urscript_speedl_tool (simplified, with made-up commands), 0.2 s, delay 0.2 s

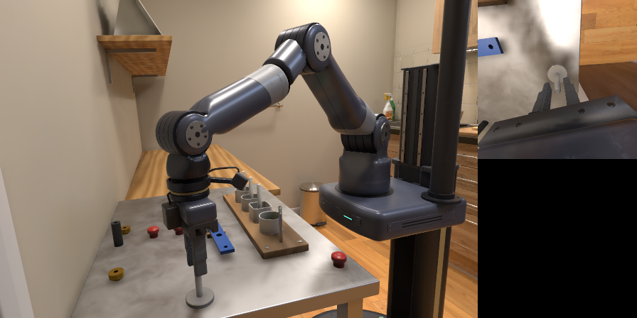R -88 271 455, 0 100 0, 46 0 -89, 27. Base. Camera 342, -1 20 98, 100 6 0

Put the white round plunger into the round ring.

speedl(in_tool([0.000, 0.000, 0.000, 0.00, 0.00, 0.00]), a=5)
rq_move(255)
set_base([0.000, 0.000, 0.00])
